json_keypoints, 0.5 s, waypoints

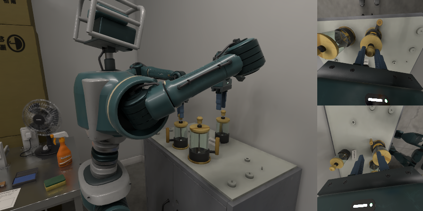R 486 -108 282, 0 0 -100, -93 -36 0, 37. L 419 112 195, -3 -10 -99, 26 96 -10, 26. Base. Camera -146 -695 487, 46 86 -23, 88 -48 -2
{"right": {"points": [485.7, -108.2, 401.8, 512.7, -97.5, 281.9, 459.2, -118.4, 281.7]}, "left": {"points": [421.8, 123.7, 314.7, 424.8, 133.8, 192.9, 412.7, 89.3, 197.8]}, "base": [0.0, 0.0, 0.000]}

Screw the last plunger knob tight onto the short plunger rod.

{"right": {"points": [486.6, -107.7, 401.6, 513.5, -97.1, 281.6, 460.0, -118.0, 281.5]}, "left": {"points": [423.6, 127.2, 307.3, 430.5, 115.8, 187.6, 410.9, 111.3, 188.6]}, "base": [-0.2, 0.0, 0.000]}
